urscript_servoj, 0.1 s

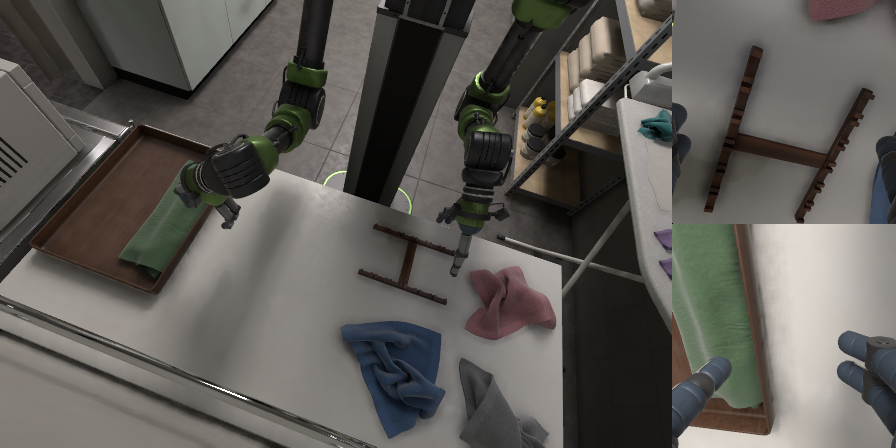R joints -4 22 96 -56 -109 -111, 580 -304 982, 0 -21 -98, 0 98 -21, 74, tips 0 -46 146, 12 45 147, -12 45 147. L joints -2 -15 136 -13 -74 -164, 433 238 950, 14 3 -99, 95 26 15, 126, tips 0 75 145, 12 -74 147, -12 -74 146. Torso joints 649. Base. Camera 862 31 1628, -48 -8 -87, -32 94 9
servoj([-0.0625, 0.3900, 1.6718, -0.9827, -1.9071, -1.9317]) # right
rq_move(105) # right
set_thumb([0.000, -0.046, 0.146]) # right
set_index([0.012, 0.045, 0.147]) # right
set_middle([-0.012, 0.045, 0.147]) # right
servoj([-0.0340, -0.2670, 2.3728, -0.2273, -1.2869, -2.8689]) # left
rq_move(0) # left
set_thumb([0.000, 0.075, 0.145]) # left
set_index([0.012, -0.074, 0.147]) # left
set_middle([-0.012, -0.074, 0.146]) # left
set_torso([0.649])
set_base([0.000, 0.000, 0.0000])

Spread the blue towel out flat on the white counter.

servoj([-0.0750, 0.3889, 1.6775, -0.9755, -1.8987, -1.9453]) # right
rq_move(120) # right
set_thumb([0.000, -0.039, 0.146]) # right
set_index([0.012, 0.038, 0.147]) # right
set_middle([-0.012, 0.038, 0.147]) # right
servoj([-0.0282, -0.2476, 2.3575, -0.2226, -1.2900, -2.8749]) # left
rq_move(6) # left
set_thumb([0.000, 0.067, 0.145]) # left
set_index([0.012, -0.066, 0.147]) # left
set_middle([-0.012, -0.066, 0.146]) # left
set_base([0.000, 0.000, 0.0001])
